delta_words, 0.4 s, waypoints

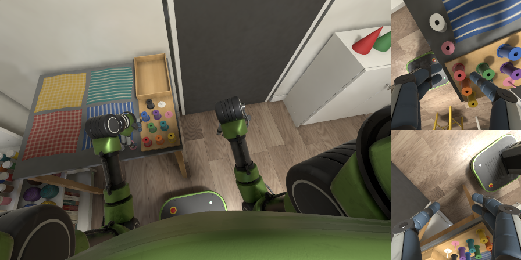R 127 674 354, 0 100 0, -33 0 -94, 60, tips 0 -39 145, 12 38 146, -12 38 146. L -262 702 313, 0 100 0, 31 0 95, 52, tips 0 35 145, 12 -34 146, -12 -34 147. Base. Camera 808, 0 90 44, 100 0 0

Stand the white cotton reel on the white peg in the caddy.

R right 0 open 1t500499500i500501500m500501500 L left 91 down 6 near 16 ccw 4 open 1t500500500i500499500m500499500 B500500500
